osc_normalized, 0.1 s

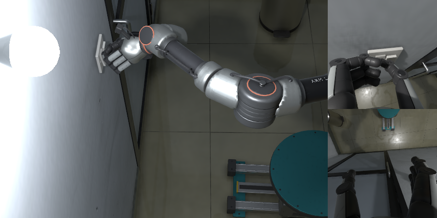R 597 -157 1407, 0 0 -100, 0 100 0, 126, tips 0 -75 145, 23 74 147, 0 74 147, -23 74 147. L 819 133 1270, 83 -19 -53, -22 -98 0, 0, tips 0 -1 145, 23 -11 109, 0 -12 108, -23 -11 109. Camera 522 1107 2553, 8 -52 -85, -100 -8 -4

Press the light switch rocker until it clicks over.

[0.000, 0.000, 0.000, 0.000, 0.000, 0.000, -1.00, 0.000, 0.000, 0.000, 0.000, 0.000, 0.000, 0.000, 0.000, 0.000, 0.000, 0.000, 0.000, -0.034, -0.020, -0.001, 0.000, 0.000, 0.000, 1.00, 0.000, 0.000, 0.000, 0.000, 0.000, 0.000, 0.000, 0.000, 0.000, 0.000, 0.000, 0.000]
